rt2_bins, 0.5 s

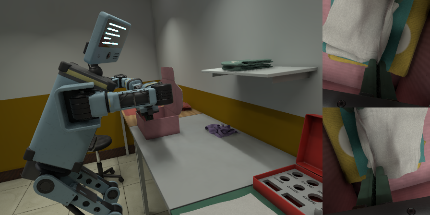R 413 91 69, 9 11 -99, 100 -3 8, 3. L 411 195 67, 10 -9 -99, -99 -1 -10, 3. Base. Camera 158 -1116 466, 25 94 -24, 95 -28 -10

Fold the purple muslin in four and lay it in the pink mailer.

0 121 128 128 128 128 128 194 120 128 128 128 128 128 193 128 128 128
